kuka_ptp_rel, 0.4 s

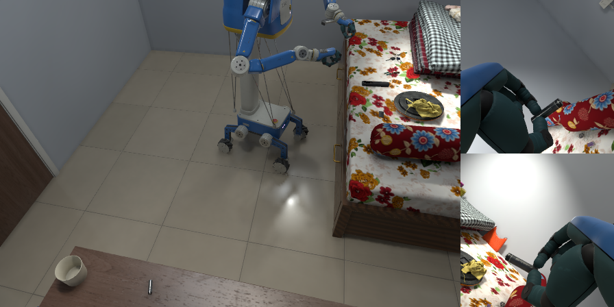R joints -5 51 -20 132 20 -26 25, 490 -147 440, 53 32 -78, 67 41 62, 0, tips 18 36 106, 19 56 108, 6 45 63. L joints 19 76 -53 133 -29 -30 94, 489 154 436, 53 -32 -78, -68 39 -62, 0, tips 18 -35 106, 19 -55 108, 7 -44 63. Torso joints 649. Base. Camera 793 -1747 1429, -37 57 -73, 87 48 -6

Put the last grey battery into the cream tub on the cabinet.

R: PTP_REL {A1 0.02, A2 -0.14, A3 -0.04, A4 0.14, A5 -0.15, A6 -0.23, A7 -0.02}
R: GRIP(0.0)
L: PTP_REL {A1 -0.28, A2 0.13, A3 0.22, A4 0.01, A5 -0.27, A6 0.17, A7 0.27}
SET_base({forward 20.9, left -45.6, turn_left -3.58})
